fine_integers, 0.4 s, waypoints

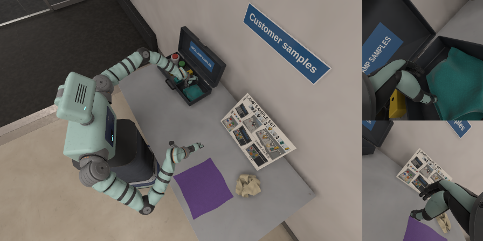R 536 -118 183, 24 19 -95, 93 22 28, 39, tips 13 13 105, 18 65 106, 3 65 106. L 609 441 58, 3 -1 -100, -91 -42 -2, 60, tips 13 -3 104, 18 -75 105, 3 -76 105. Base. Camera 428 -420 1207, 4 43 -90, 99 -12 -2
53561,-11812,18307,18601,23924,4629,3933,1278,1340,10490,1787,6522,10565,339,6543,10569,60943,44130,5785,-26396,16926,-559,6034,1266,-271,10444,1826,-7550,10534,348,-7579,10517,0,0,0

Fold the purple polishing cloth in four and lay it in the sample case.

53568,-11821,18293,18606,23927,4632,3835,1308,1339,10502,1784,6541,10567,342,6550,10565,59134,40737,14032,-25136,18066,-1911,6004,1318,-277,10444,1833,-7556,10531,355,-7518,10518,-8,5,-2
